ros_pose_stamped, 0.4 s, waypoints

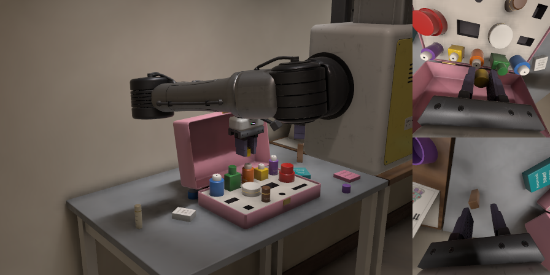R 490 -350 112, 0 0 -100, -54 84 0, 37. L 413 -4 147, 0 0 -100, 1 100 0, 26. Base. Camera -498 897 580, 74 -61 -29, -64 -77 -1
right_pose: {position: {x: 0.4896, y: -0.3497, z: 0.1117}, orientation: {x: -0.282, y: 0.959, z: 0.002, w: 0.000}}
right_gripper: {position: 0.0370}
left_pose: {position: {x: 0.4133, y: -0.0044, z: 0.1474}, orientation: {x: -0.003, y: -1.000, z: -0.002, w: 0.000}}
left_gripper: {position: 0.0257}
base: {forward: 0.0000, left: 0.0000, turn_left: 0.000}

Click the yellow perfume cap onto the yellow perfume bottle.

right_pose: {position: {x: 0.4984, y: -0.3644, z: 0.0939}, orientation: {x: -0.290, y: 0.957, z: 0.001, w: 0.001}}
left_pose: {position: {x: 0.4151, y: -0.0713, z: 0.1133}, orientation: {x: -0.003, y: -1.000, z: 0.000, w: -0.001}}
left_gripper: {position: 0.0000}
base: {forward: 0.0001, left: -0.0002, turn_left: 0.000}
